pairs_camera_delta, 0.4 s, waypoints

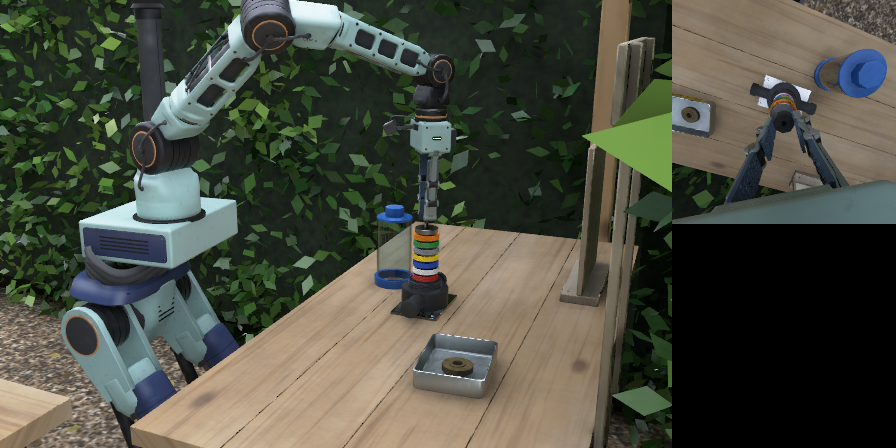R 190 -34 1500, 0 96 27, -15 -26 95, 30. Base. Camera 1344, -1 -96 -26

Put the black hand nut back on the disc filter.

position x=+0 y=+5 z=+1 rotation rx=+0.0 ry=+0.1 rz=-0.1 grip=-30 | base forward=+0 left=+0 turn_left=+0.0
